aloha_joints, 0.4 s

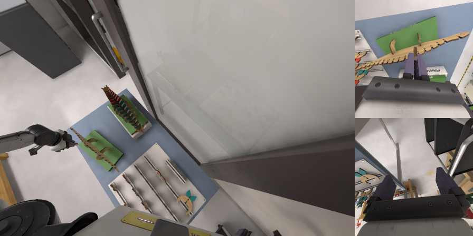R joints -66 21 19 133 -149 87 -140, -23 -370 184, -30 7 -95, -62 -77 14, 94. L joints 47 97 -102 103 79 -38 -40, 198 616 220, -5 3 -100, 78 63 -2, 6. Torso joints 683. Camera 215 13 921, 36 9 -93, 24 -97 0
[0.812, 1.701, -1.786, 1.790, 1.376, -0.656, -0.705, 0.06, -1.158, 0.358, 0.324, 2.317, -2.592, 1.522, -2.435, 1.00, 0.683]

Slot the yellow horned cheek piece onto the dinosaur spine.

[0.844, 1.601, -1.729, 1.447, 1.733, -0.712, -0.812, 0.00, -1.157, 0.358, 0.324, 2.317, -2.592, 1.522, -2.435, 1.00, 0.683]
